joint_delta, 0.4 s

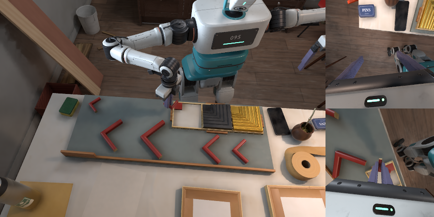R joints 84 83 -71 132 -81 101 7, 310 -334 93, -1 -1 -100, -69 72 0, 11. L joints 138 83 -102 124 116 -115 46, 291 365 212, 0 0 -100, 0 -100 0, 128. Torso joints 370. Base. Camera 871 -448 975, -52 8 -85, 17 99 -1

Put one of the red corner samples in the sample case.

R509399458508475475308498 L500501500501500501500500
